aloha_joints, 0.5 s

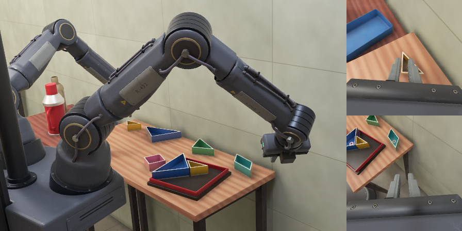R joints 67 34 12 83 33 59 60, 421 -526 842, 54 46 -70, 64 -77 0, 16. L joints 0 64 -2 77 86 -43 115, 674 282 752, 49 48 -73, 69 -72 0, 16. Torso joints 454. Camera -597 -1005 1375, 73 59 -34, 61 -79 -7
[-0.004, 1.116, -0.032, 1.336, 1.504, -0.744, 2.014, 0.14, 1.174, 0.594, 0.207, 1.448, 0.568, 1.032, 1.052, 0.15, 0.454]

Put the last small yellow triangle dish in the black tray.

[0.004, 1.133, -0.035, 1.309, 1.514, -0.755, 2.007, 0.14, 1.174, 0.595, 0.207, 1.448, 0.568, 1.033, 1.052, 0.15, 0.454]
